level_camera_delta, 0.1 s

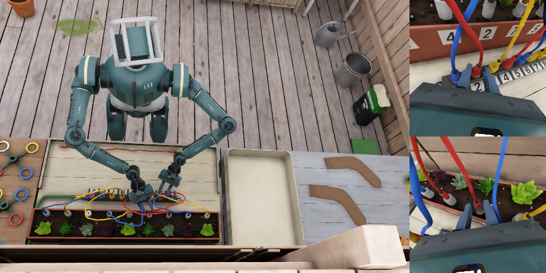R -15 1620 416, 40 61 -68, -86 0 -50, 27. L 49 1702 530, -35 61 -72, -90 0 44, 27. Base. Camera 1775, 14 88 46, 99 -16 0

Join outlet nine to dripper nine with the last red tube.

R492479515500500500500 L509486517500500500500 B500500500
